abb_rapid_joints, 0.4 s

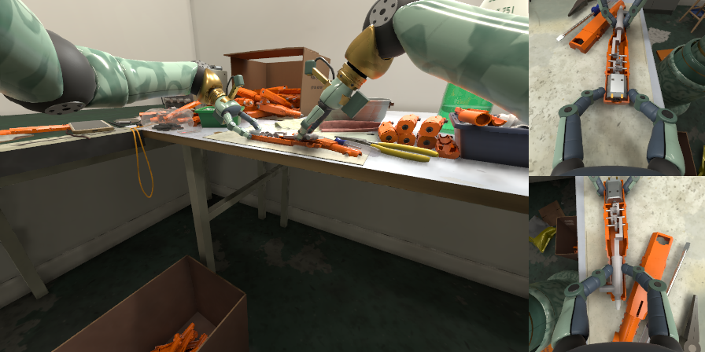R joints 73 -5 -55 75 65 -81 66, 449 176 23, 2 59 -80, 100 -3 -1, 7, tips 0 -9 96, 0 9 97. L joints 63 58 -43 65 122 -95 0, 454 282 13, -3 -81 -58, -100 4 0, 21, tips 0 16 96, 0 -16 96. Torso joints 180. Head 32 23. Camera 119 49 96, 78 48 -39, 52 -85 0
T_ROB_R: MoveAbsJ [73.2,-4.5,-54.5,75.3,64.9,-80.5,65.6], vmax, fine, tool0;
T_ROB_R: g_MoveTo 6.7;
T_ROB_R: Set_thumb [0.0,-8.7,95.9];
T_ROB_R: Set_index [0.0,8.9,96.7];
T_ROB_L: MoveAbsJ [63.5,58.1,-43.0,64.8,121.8,-95.2,0.1], vmax, fine, tool0;
T_ROB_L: g_MoveTo 21.0;
T_ROB_L: Set_thumb [0.0,16.0,96.0];
T_ROB_L: Set_index [0.0,-15.9,96.3];
Set_torso [180.4];
Set_head [31.6,23.0];

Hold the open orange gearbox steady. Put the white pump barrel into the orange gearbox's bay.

T_ROB_R: g_MoveTo 12.5;
T_ROB_R: Set_thumb [0.0,-11.2,96.0];
T_ROB_R: Set_index [0.0,11.5,96.6];
T_ROB_L: g_MoveTo 6.2;
T_ROB_L: Set_thumb [0.0,4.1,91.6];
T_ROB_L: Set_index [0.0,2.0,89.1];
